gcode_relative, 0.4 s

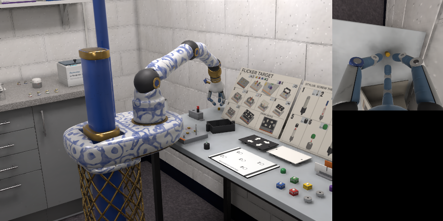R 685 320 50, 24 18 -95, 90 -41 15, 26, tips 0 -21 146, 18 11 146, -18 11 147. Base. Camera -712 -1475 712, 48 83 -29, 86 -52 -5

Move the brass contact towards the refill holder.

G91 G1 X6.9 Y5.3 Z-24.5 A0.0 B0.0 C0.0 S26.0
